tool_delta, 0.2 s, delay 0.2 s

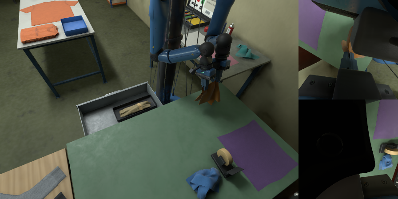R 339 659 624, 18 94 -28, 53 -33 -78, 3. L 424 649 683, 8 93 -35, -57 33 75, 2. Base. Camera 1007, 1 78 63, 100 -2 0

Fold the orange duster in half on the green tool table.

R508482492496495515497 L492503496502506515502 B500500500
